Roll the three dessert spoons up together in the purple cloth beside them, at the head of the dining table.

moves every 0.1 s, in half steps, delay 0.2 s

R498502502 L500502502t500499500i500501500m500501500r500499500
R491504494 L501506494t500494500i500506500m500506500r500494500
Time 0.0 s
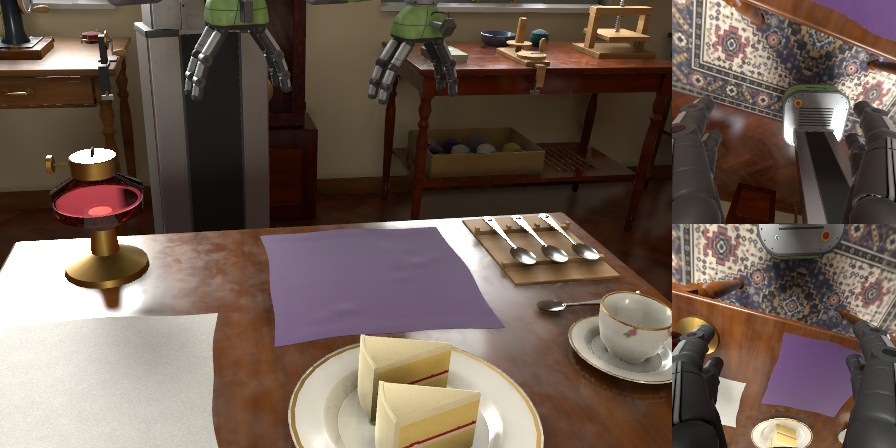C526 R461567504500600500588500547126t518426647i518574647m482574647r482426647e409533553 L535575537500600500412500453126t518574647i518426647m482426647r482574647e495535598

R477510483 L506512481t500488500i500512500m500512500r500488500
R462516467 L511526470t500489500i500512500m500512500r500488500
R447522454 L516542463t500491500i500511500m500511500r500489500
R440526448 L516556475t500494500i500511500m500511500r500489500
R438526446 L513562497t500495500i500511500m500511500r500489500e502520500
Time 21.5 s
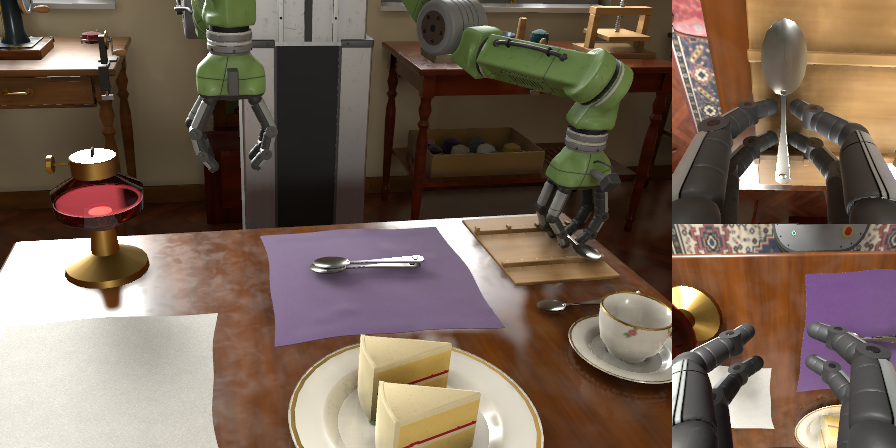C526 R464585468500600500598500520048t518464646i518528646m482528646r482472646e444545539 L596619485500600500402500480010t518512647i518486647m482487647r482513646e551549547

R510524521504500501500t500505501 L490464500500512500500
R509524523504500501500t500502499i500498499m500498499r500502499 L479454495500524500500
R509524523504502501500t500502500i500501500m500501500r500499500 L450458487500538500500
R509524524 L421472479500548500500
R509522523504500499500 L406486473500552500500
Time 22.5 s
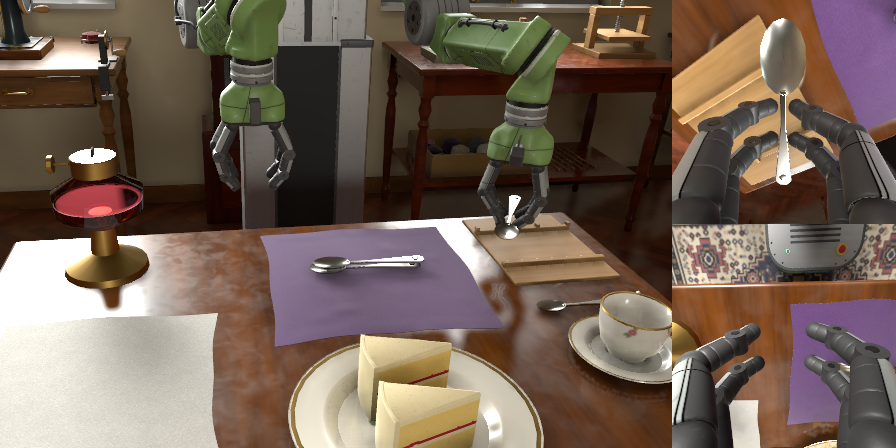C526 R470596479498600507598500520042t518471647i518529647m482529647r482471647e442549545 L564608475501600500410501544009t518511647i518486647m482487646r482513646e544546550

R508514518 L394502471500552502500
R506514518504500501500 L396502471500552502500
R507512516504500501500 L396502471500552502500
R507510514504500501500 L396502469500552502500
R505510513504500501500 L402504470500552502500
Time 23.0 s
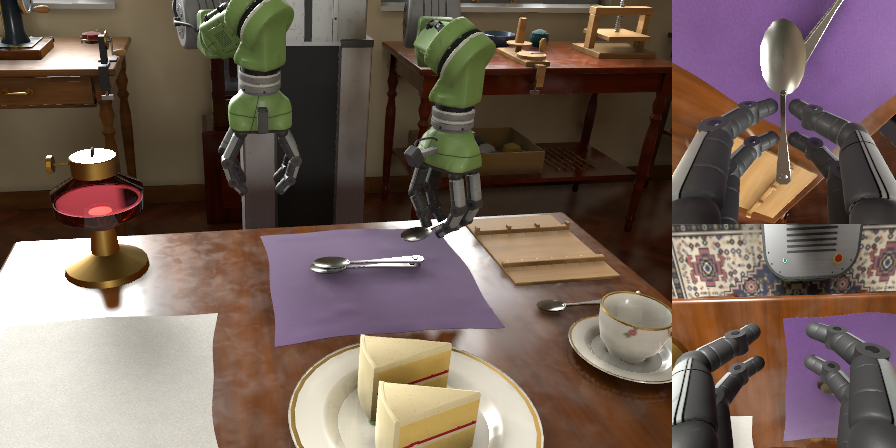C526 R472600484498599510598500519042t518471647i518529647m482529647r482471647e441550546 L536608467501600500442501581009t518511647i518486647m482487646r482512646e540547544

R505510513504502501500 L411510475500550502500
R506508511 L432524481500542502500
R504508509504500499500 L454538488500534502500
R504508509 L477542495500518502500
R505506507504500501500 L492536498500506502500
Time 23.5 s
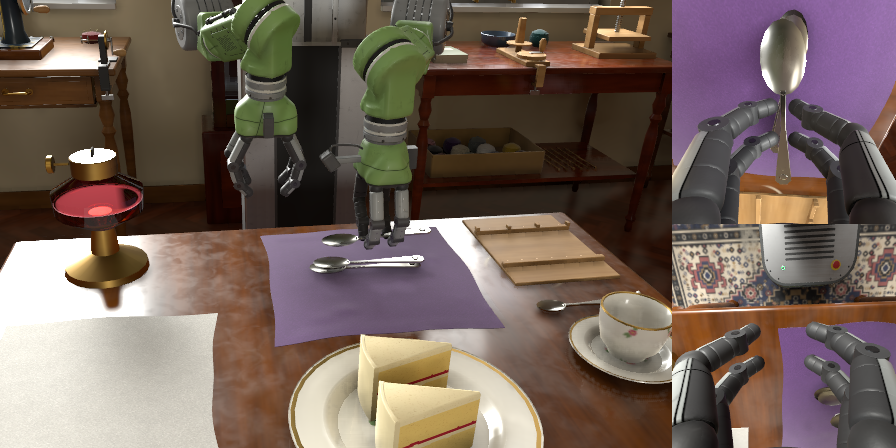C526 R473602487498599514598500518042t518471647i518529647m482529647r482471647e441550546 L515613461500600500480500598009t518511647i518486647m482487646r482512646e535547535

R503504507 L500524502
R501504504504502501500 L502514502
hold
hold
hold
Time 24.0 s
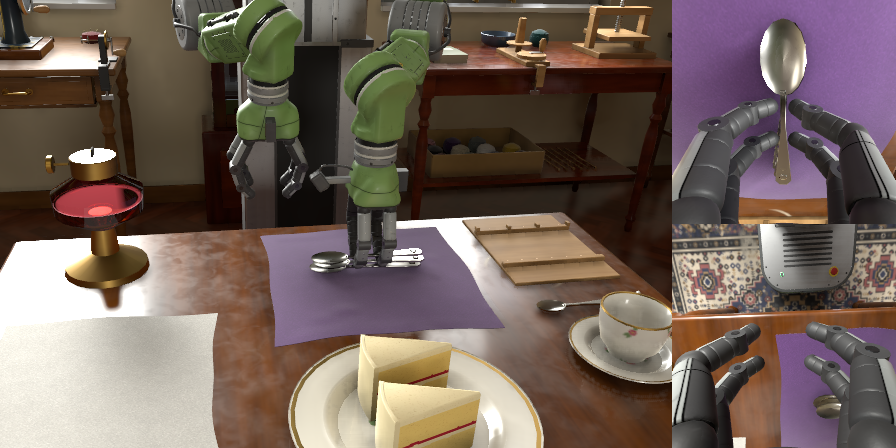C526 R474603488497598517598500517042t518471647i518529647m482529647r482471647e441550545 L514619460500600500482500598009t518511647i518486647m482487646r482512646e534549534

R502504502 L500498502t500495498i500508497m500507497r500494497
R504506501 L500496502t500500499i500501500m500501500r500499500
R506508501 L500490502t500501500i500499500m500499500r500501500
R506510501502500500500 L502482502500498500500t500501500i500498500m500498500r500501500
R508512502 L503464505500488498500t500502500i500498500m500498500r500502500
R510514502 L506452510503476497500t500503500i500497500m500497500r500503500
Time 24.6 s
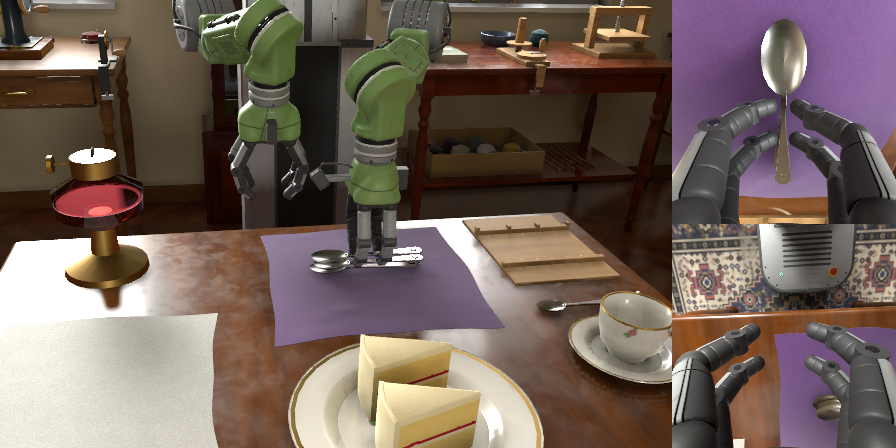C526 R475604488497598517598500517042t518471647i518529647m482529647r482471647e442551545 L514617460499600500482500598012t518513647i518485647m482486647r482514646e534548535

R510514502 L517458532505460497500t500509500i500493500m500492500r500509500
R510516502 L532474558507444495500t500513500i500488499m500487500r500514500e514488540
R512518503500500500500 L540488572510436494500t500512500i500489499r500512500e518492551
R514520503502500500500 L543498577510434494500e517492553
R514520501 L543504575510434494500
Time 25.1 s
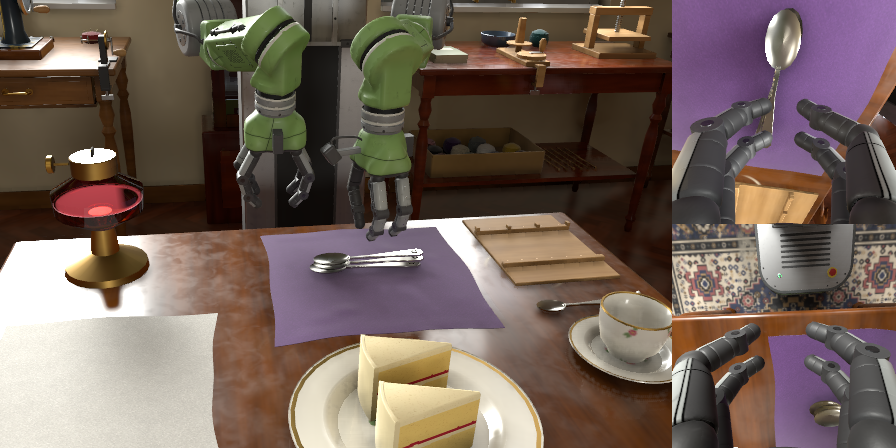C526 R477607487497598518598500518042t518471647i518529647m482529647r482471647e442553543 L519607469502600504449497586032t518524647i518476647m482476647r482524646e537545543

R512520501 L543506575510434494500
R510516500 L543508575510434494500
R508514502500500500500 L541510574510436494500
R506512501 L532520560510436494500
R506510501 L524532542508436493500
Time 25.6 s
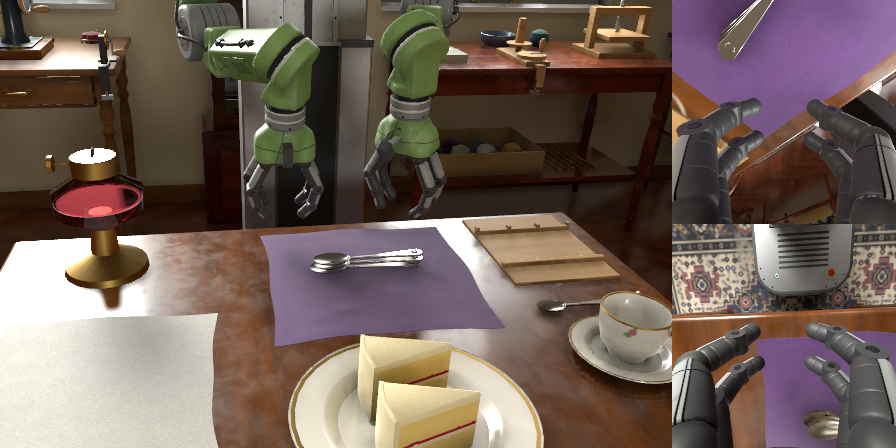C526 R480612487497598520598500517042t518471647i518529647m482529647r482471647e443554541 L530607489501599513409496540042t518529647i518471646m482471647r482529646e541541559

R504508501502500500500 L514534521508436493500
R504508499 L505526507508440493500
L500514500505462497500
hold
L500502502500498500500
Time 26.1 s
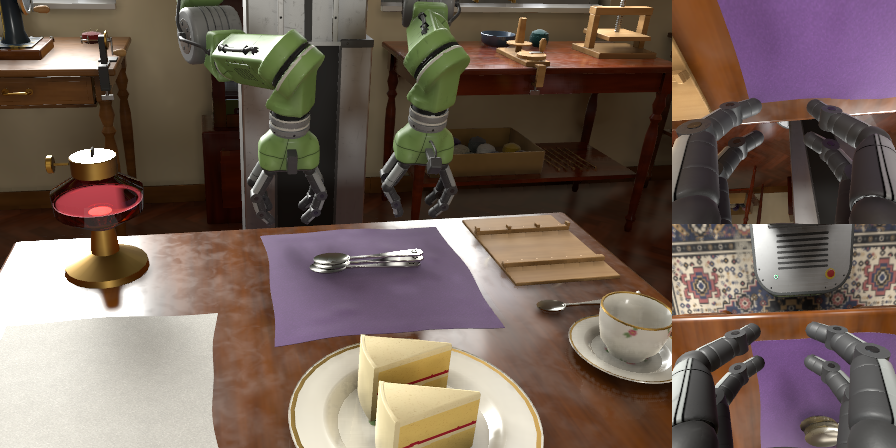C526 R482614487496598521598500517042t518471647i518529647m482529647r482471647e444555540 L535614497497598520401500485042t518529647i518471646m482471647r482529646e541540560

hold
R499504504e500490502 L500504502
R499516504 L498516502
R499528504 L497528503
R499530504 L497530503
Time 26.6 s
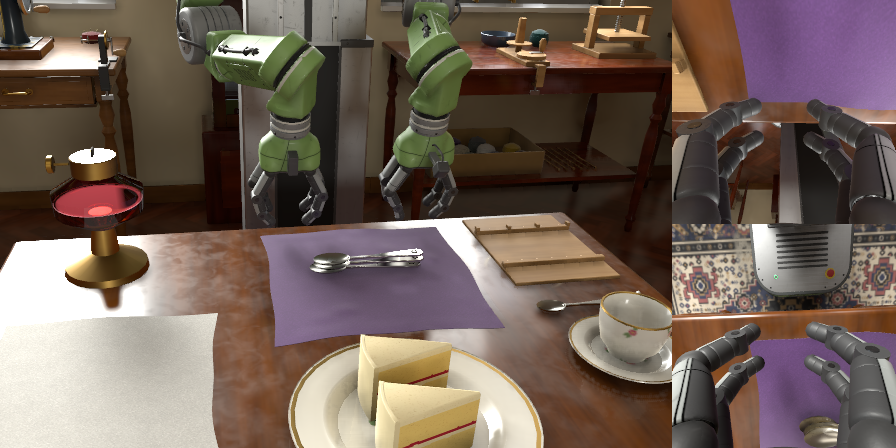C526 R482614488496598521598500518042t518471647i518529647m482529647r482471647e444554540 L535614497496598520402500482042t518529647i518471646m482471647r482529646e541540560

R500524502 L498524502
R500518502 L500518502
R500512502 L500510500
L500508502
hold
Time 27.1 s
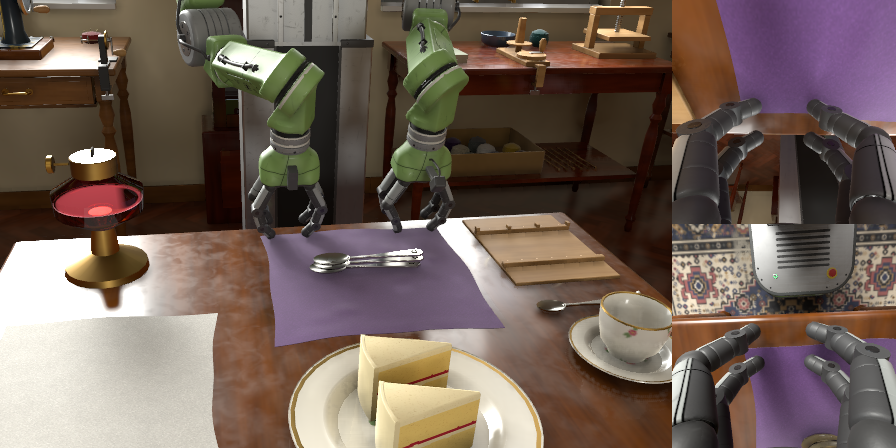C526 R482620488496598520598500517042t518471647i518529647m482529647r482471647e444556541 L534620497496598520402500482042t518529647i518471646m482471647r482529646e541541559

Li500500501
hold
Rt500503500i500497500m500498500r500503500 Lt500497500i500502501m500503500r500498500
R502504502t500505500i500495500m500495500r500505500 L498506502t500495500i500504501m500506500r500495500
R503502503t500505500i500495500 L494504501
R506502501t500505500i500495500r500505500 L492504500t500495500i500505500m500506500r500495500
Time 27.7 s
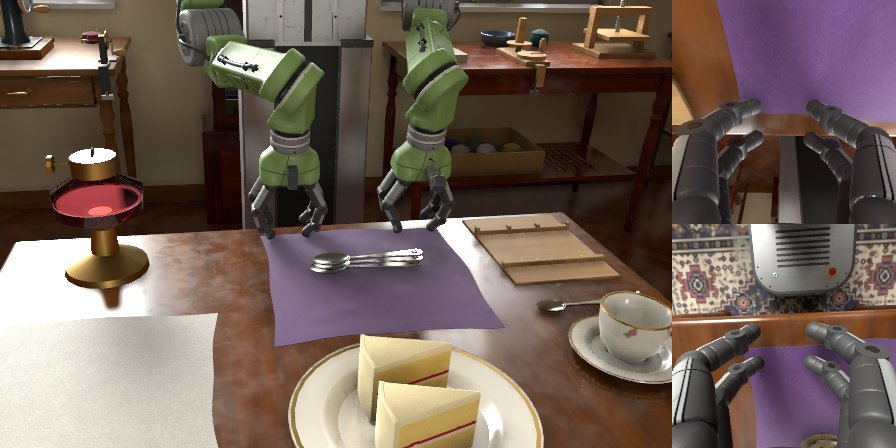C526 R482620488496598520598500517040t518472647i518528647m482528646r482471646e444556541 L534620497497598519402500482041t518528647i518471646m482472647r482528646e541542559

R506502501t500505500i500495500m500495500r500505500 L491504502t500495500i500506500m500506500r500495500
R506502501t500505500i500495500m500496500r500505500 L493504503t500495500m500506500
R505502503t500505500i500495500m500496500r500505500 L493504503t500495500i500505500m500506500r500495500
R507502504t500505500i500495500m500495500r500505500 L491504502t500495500i500505500m500506500r500495500
R508502502t500505500i500495500r500505500 L492504500t500495500i500505500m500506500
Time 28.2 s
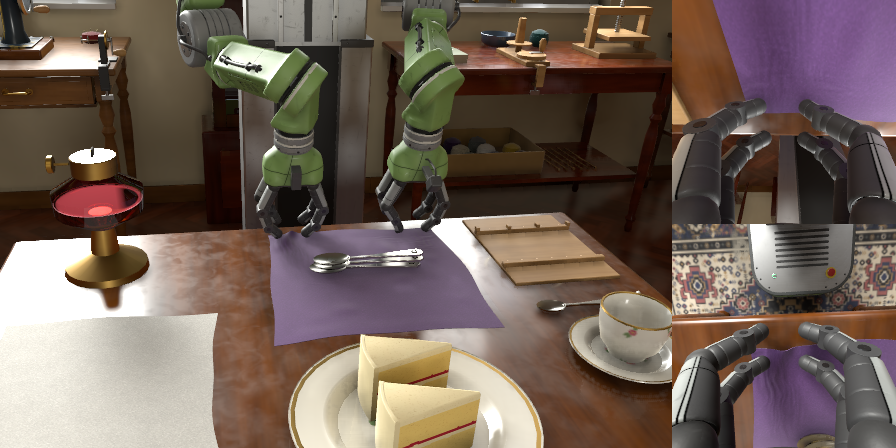C526 R483620488496598520598500517024t518480647i518520647m482522646r482479646e444556540 L533620497497598520402500482027t518520647i518477647m482481647r482521646e541541559

R506502501t500505500i500495500m500495500r500505500 L494504501t500495500i500505500m500506500r500495500
R506502501t500505500i500495500m500495500r500505500 L494504501t500495500i500505500m500506500r500495500
R506502501t500505500i500495500m500495500r500505500 L491504502t500495500i500505500m500506500
R505502503t500505500i500495500m500495500r500505500 L491504502t500495500i500505500m500506499r500495500
R505502503t500505500i500494500m500495500r500505500 L493504503t500495500i500505500m500506499r500495500
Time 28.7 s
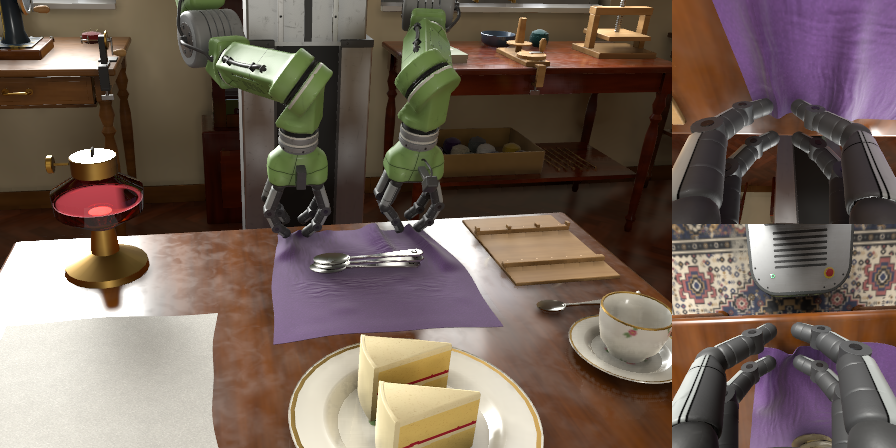C526 R485620488496598520598500518009t518488647i518513647m482515646r482485647e445556539 L531620496496598520402500482013t518512647i518483646m482490647r482514646e541541558

R505502503t500505500i500494500m500495500r500505500 L494504501t500495500i500504500m500506499r500495500
Rt500505500i500494500m500495500r500505500 Lt500495500i500504500m500505500r500495500
Rt500505500i500494500m500495500r500505500 Lt500495500i500504500m500505500r500495500
R502504500t500506500i500493499m500494500r500505500 Lt500495500i500505500r500494500
Rm500494499r500506499 Lt500495499i500506499r500493499
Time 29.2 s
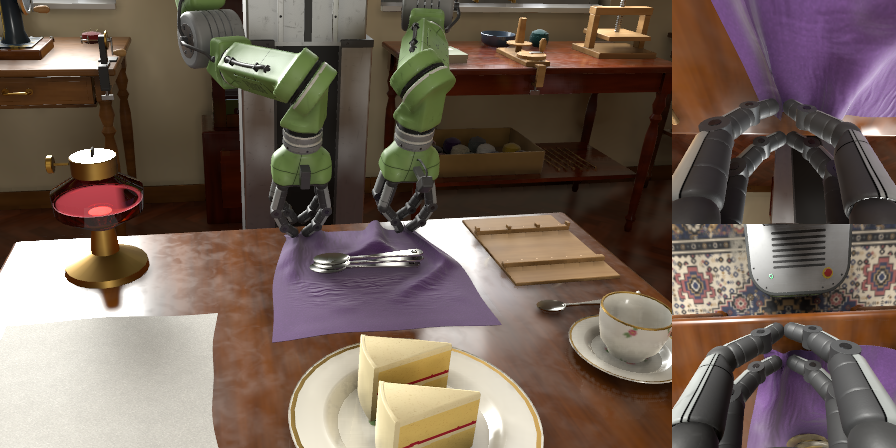C526 R486620489496598520598500517000t518494647i518507648m482510647r482491647e445556539 L529620496496598520402500482002t518506647i518488647m482496647r482510647e541541558

Ri500493498m500493499r500506499 Li500502499r500492499
Rt500505498m500493499r500507499 L501506504t500494497i500507497m500508496r500492496
Rt500509496i500487495m500491496r500509496 Lt500487493i500518492m500519490r500482490
Rt500516492i500478488m500481490r500519490 Lt500481489i500528486m500528483r500472483
Rt500522487i500468481m500472483r500529483 L500504502t500479488i500531484m500531481r500470482
Rt500523486i500466479m500469481r500530481 Lm500530481r500470482
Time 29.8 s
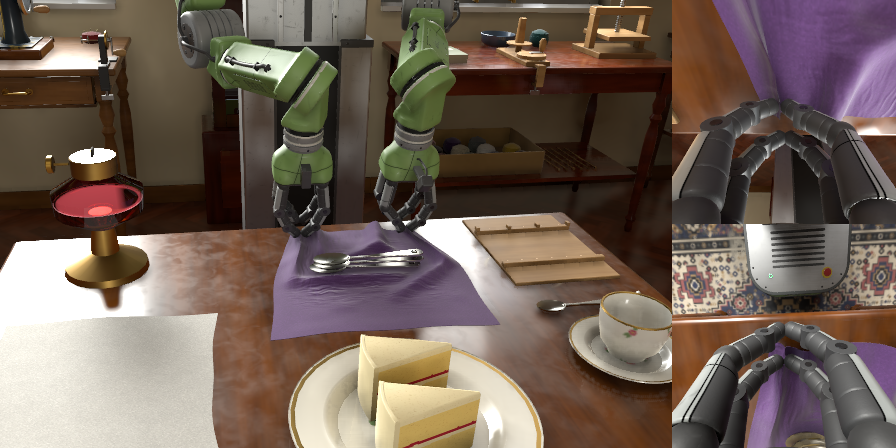C526 R487620489496598520598500517000t518496648i518507649m482507648r482493648e445556539 L529620496496598520402500482000t518503647i518488647m482497647r482507647e541541558

R498504502r500530482
Rt500522487
R500500500m500473483 L500502502
R500496500r500527484 L500498502
R501486496 L501486496t500482490i500527486m500526484r500474485
R503472488 L503472488t500487494i500519492m500518490r500481491
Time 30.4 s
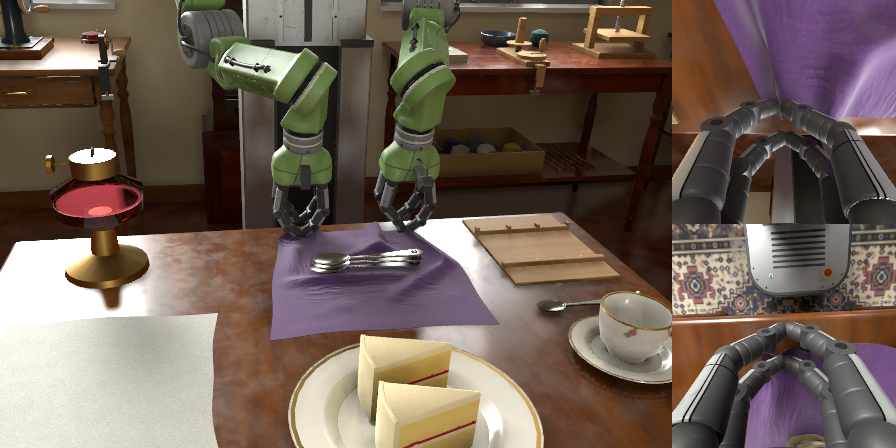C526 R487620489496598521598500518000t518497647i518507649m482505647r482495646e445556539 L529620496496598520402500482000t518503647i518488647m482497647r482507647e541541558

R503472488 L503472488t500489495i500516494m500516492r500484493
R501486496
L500498500m500516492
hold
R500502500t500500499i500497498m500500499r500499500
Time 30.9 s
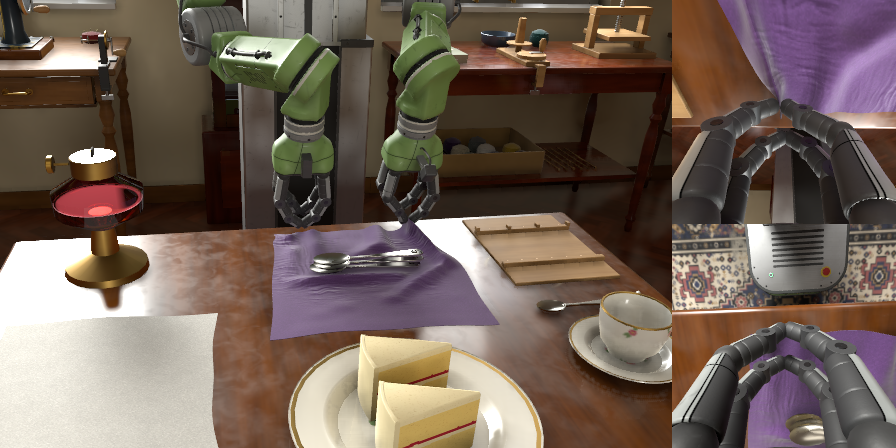C526 R487614487496598521598500517000t518497647i518507649m482505647r482495646e446555537 L530615494496598520402500482000t518503647i518488647m482497648r482507648e541539557

Rt500497499i500499498m500501500
Rr500498500
Rt500501498i500496497m500496498r500503498
Rt500504497i500493496m500493497r500506497
R499502504t500501499i500497498m500497498r500503499
R497500505t500490500i500509500m500509500r500491500
R497500505t500479500i500521500m500521500r500479500
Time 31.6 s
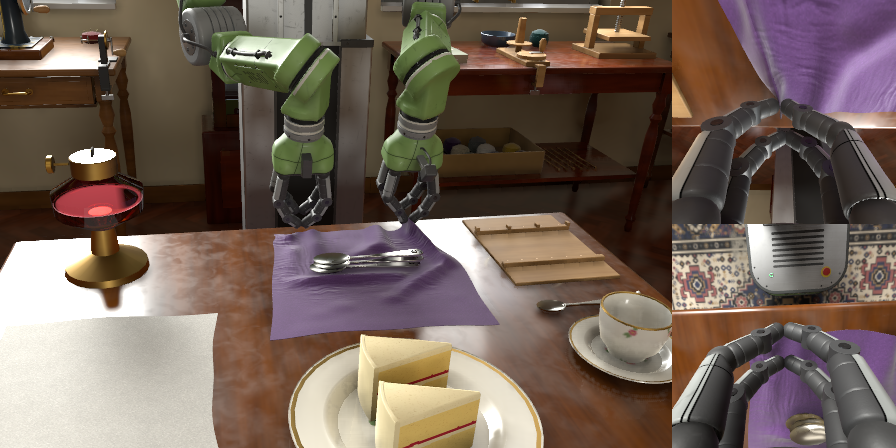C526 R487614487496598521598500517000t518494646i518506647m482506647r482494646e446555537 L530615494496598520402500482000t518503647i518488647m482497648r482507648e541539557

R497500505t500477500i500523500m500523500r500477500
R497500505t500485500i500517500m500517500
R496500507r500492500
hold
hold
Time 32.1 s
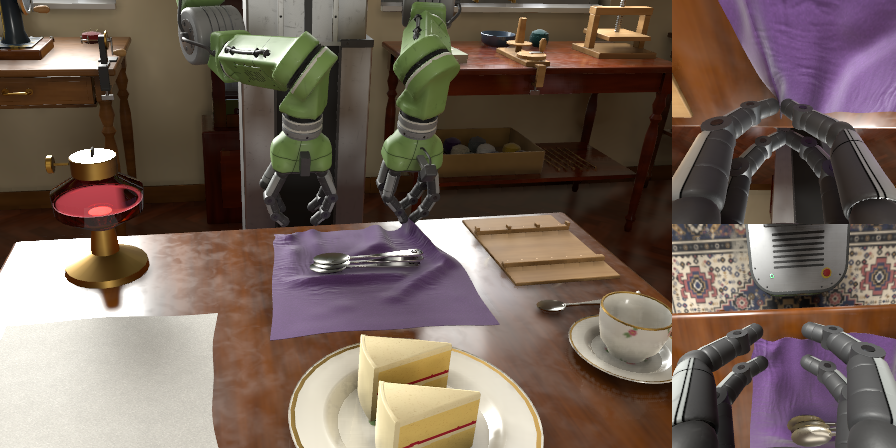C526 R486614488496598520598500517042t518471646i518528647m482528647r482472646e445555539 L530615494496598520402500482000t518503647i518488647m482497648r482507648e541539557

R500506502t500501500i500499500m500499500
R502518502m500499500r500501500
R502528502
R502530502
R500524500
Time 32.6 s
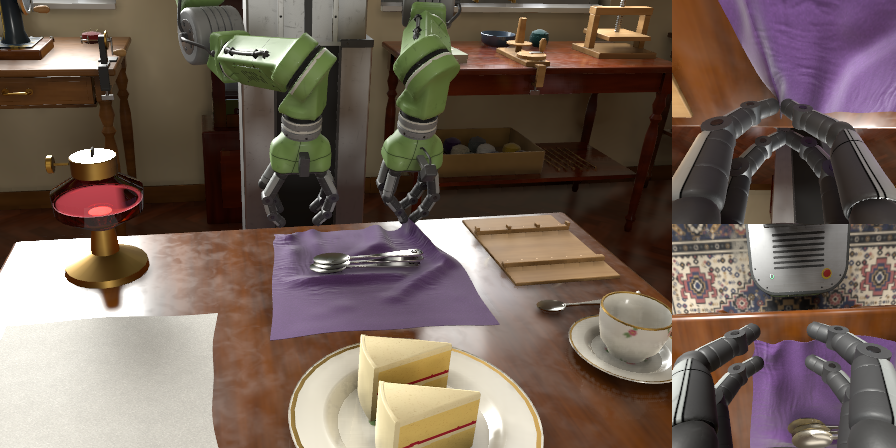C526 R486616488496598521598500517042t518471646i518529647m482529647r482471646e445556539 L530615494496598520402500482000t518503647i518488647m482497648r482507648e541539557

R500518502
R500512502
hold
hold
Rm500501501
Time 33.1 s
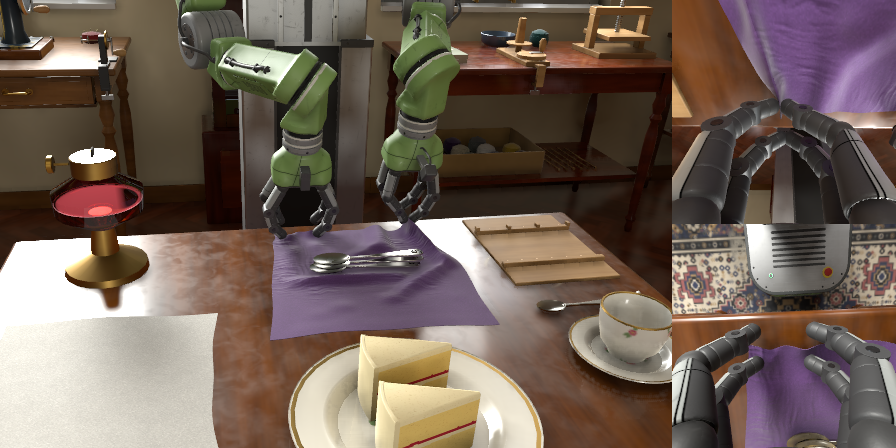C526 R486620488496598520598500517042t518471646i518529647m482528646r482471646e445557539 L530615494496598520402500482000t518503647i518488647m482497648r482507648e541539557

hold
Rt500502500i500497500m500498501r500502501
R500504502t500505500i500495500m500496500r500504500
R502502502i500495500
R503502503t500504500i500495500m500495500r500505500
R504502501t500504500i500495500m500495500r500505500
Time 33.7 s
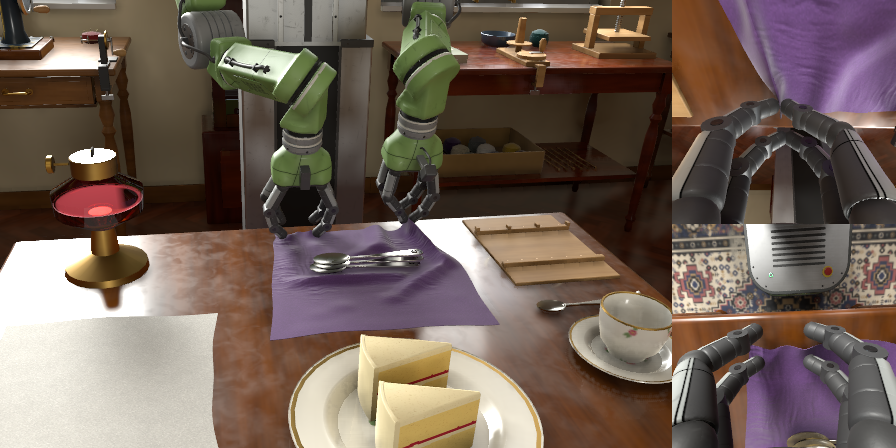C526 R486620488496598520598500517034t518475646i518525647m482526646r482473646e445557539 L530615494496598520402500482000t518503647i518488647m482497648r482507648e541539557

R504502501t500504500i500495500
R503502503t500504500i500495500m500495500r500505500
R503502503t500504500i500495500m500496500r500505500
R503502503t500504500i500495500m500496500
R503502503t500504500i500495500m500496500r500505500
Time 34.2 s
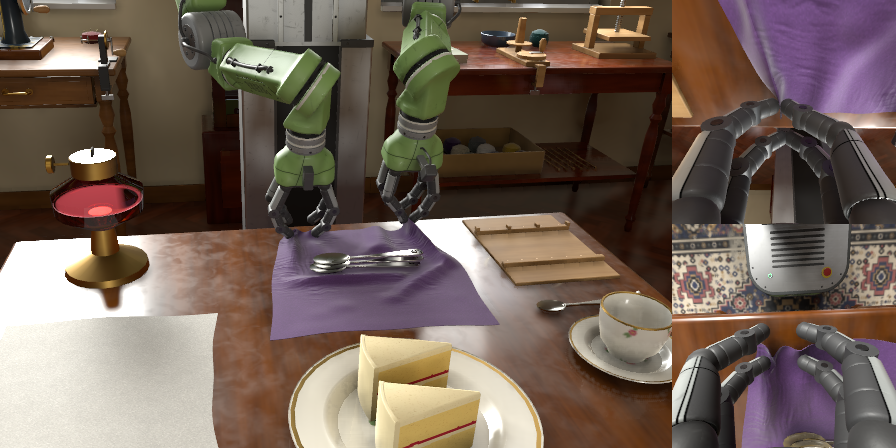C526 R488620488496598521598500517021t518481646i518518647m482520646r482479646e445557538 L530615494496598520402500482000t518503647i518488647m482497648r482507648e541539557

R503502503t500504500i500495500m500496500r500505500
R504502501t500504500i500495500m500496500
R506502501t500504500i500495500m500496500r500505500
Rt500504500i500495500m500496500r500505500
R503502503t500504500i500495500m500496500r500505500
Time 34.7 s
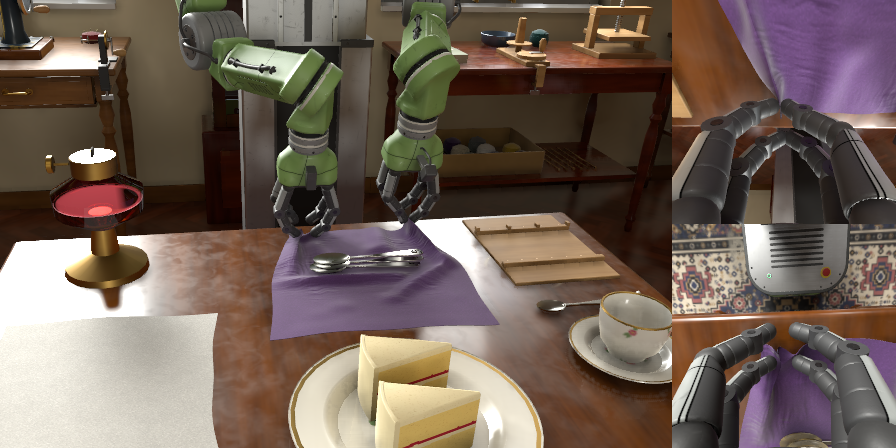C526 R489620489496598521598500518008t518487646i518511647m482515646r482485646e446557538 L530615494496598520402500482000t518503647i518488647m482497648r482507648e541539557

Rt500504500i500495500m500496500r500505500
Rt500504500i500495500m500495500r500505500
Rt500504500i500494500m500495500r500505500
Rt500505500i500494500m500495500r500505500
Rt500505500m500494500r500506500
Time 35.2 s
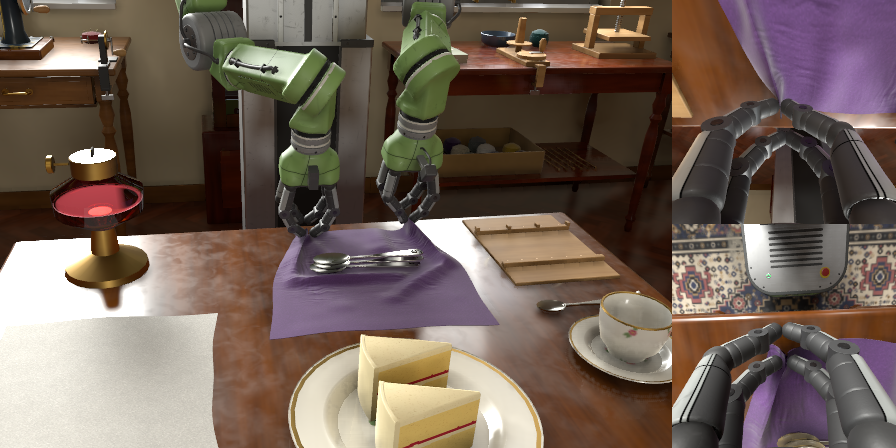C526 R489620489496598520598500517000t518492647i518506647m482510647r482491647e446557538 L530615494496598520402500482000t518503647i518488647m482497648r482507648e541539557

Rt500506499m500494499r500507499
Rt500507499m500492499r500508499
R500506502t500506497i500490495m500492496r500508496
Rt500512494i500481490m500482492r500517491
Rt500519489i500471483m500472484r500527484
Rt500523487i500467479m500468481r500532481
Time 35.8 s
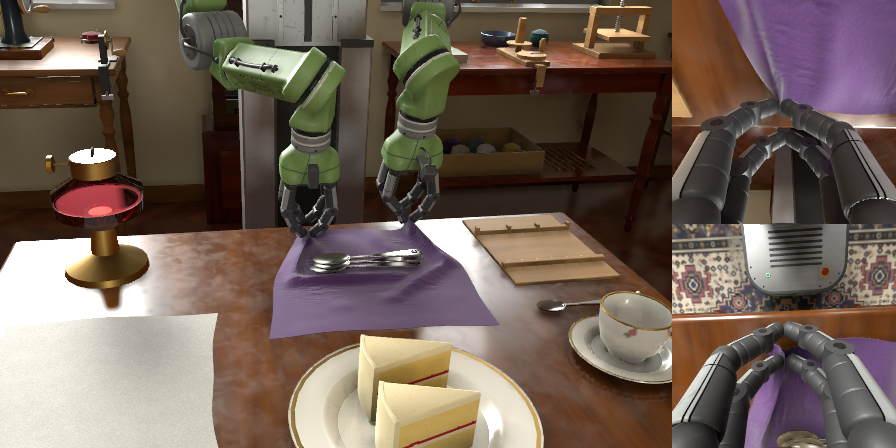C526 R489620489496598520598500517000t518494648i518505649m482509648r482492648e446557538 L530615494496598520402500482000t518503647i518488647m482497648r482507648e541539557

R500502502
R500496500
R501484494
R503470488
R502476490
R501490496
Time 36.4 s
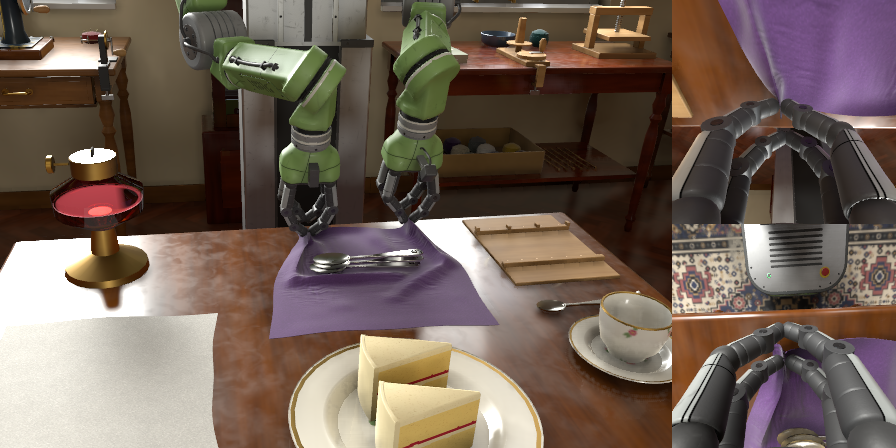C526 R490617488496598520598500518000t518495647i518505648m482508648r482492648e447556537 L530615494496598520402500482000t518503647i518488647m482497648r482507648e541539557

hold
hold
hold
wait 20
R501488484504500499500 L502488482506500501500
R504472464510500500500 L506472462510500502500
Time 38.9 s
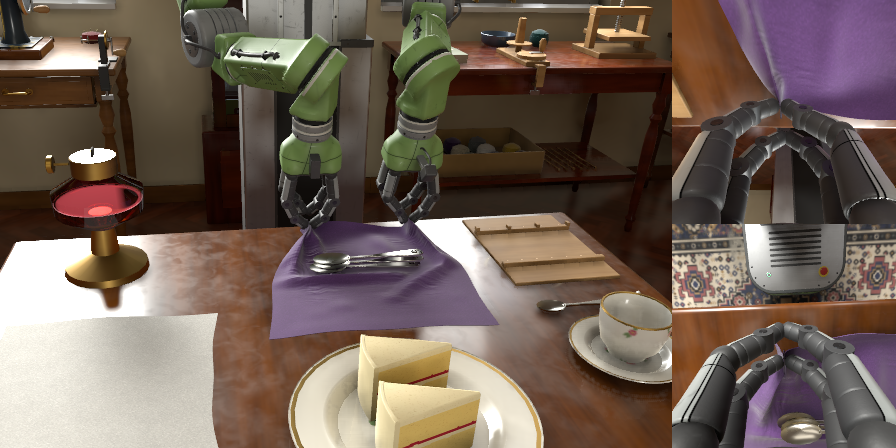C526 R490614487496598521598500517000t518495647i518505648m482508648r482492648e447555536 L530615494496598520402500482000t518503647i518488647m482497648r482507648e541539557

R508462446512500503500 L508460444512500503500t500488494i500518492m500517491r500482491
R510460437512500503500 L510460437512500501500t500489495i500516493m500516492r500484492
R513470431512500503500e540456421 L513470431512500501500
R513486431512500503500e538458418 L513486429512500503500
R512508435512500503500e536468420 L513506433512500503500t500488494i500518492m500517491r500482491
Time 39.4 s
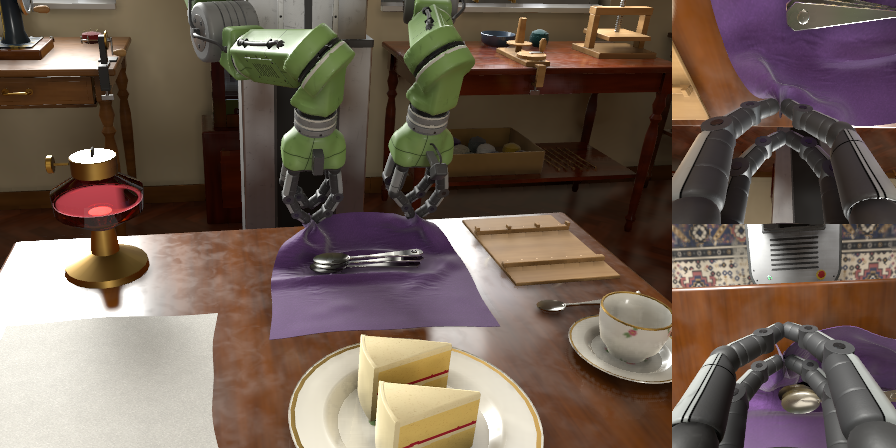C526 R492606474495595529598500517000t518495647i518505648m482508648r482492648e456547520 L532606482495595529402500482000t518503647i518488647m482497648r482507648e540534537

R511526441510500502500 L509524439510500502500t500486493i500520491m500520489r500480490
R509534451510500502500 L508534446510500502500t500484492i500523489m500523487r500477488
R506536462510500502500 L507534459508500502500t500483490i500526487m500525485r500474486
R502524480 L505522479504500501500t500481489i500528485m500527483r500472484
R501508496 L501508494t500479488i500531484m500530481r500470482
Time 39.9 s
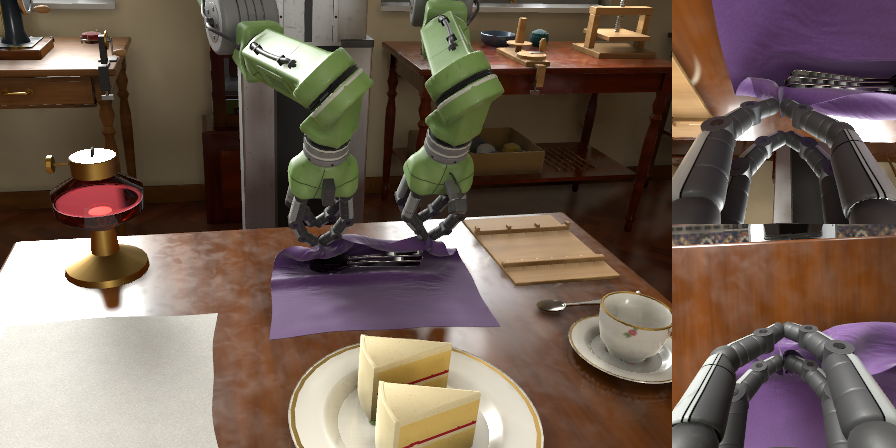C526 R495610458493591541598500518000t518495647i518505648m482508648r482492648e465542500 L535611466492591541402500482000t518503647i518488647m482497647r482507648e541533513

R499502504 Lt500482490i500527486m500526484r500473485
Lt500487493i500519491m500519490r500481490
Lt500490495i500516493m500515492r500484492
hold
Lt500489495m500516492
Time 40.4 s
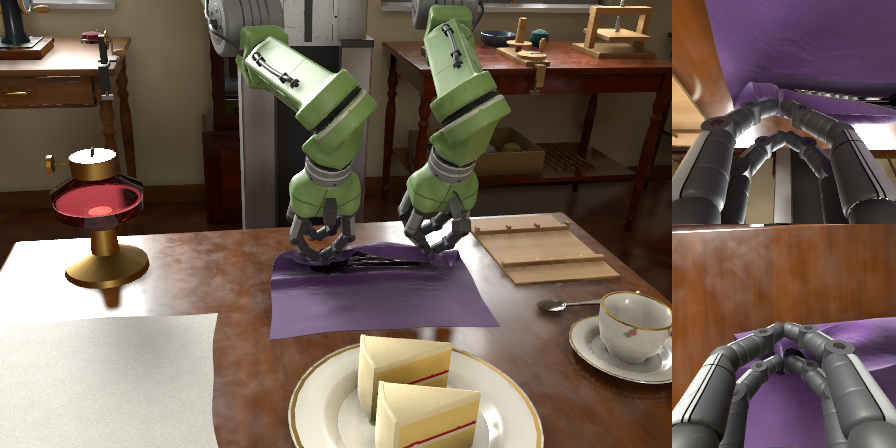C526 R495612457492591541598500518000t518495647i518505648m482508648r482492648e465543499 L535612464492591542402500482000t518503647i518488647m482497647r482507648e541533512

R500502500 L498500498
R500502500 L498500500
hold
hold
hold
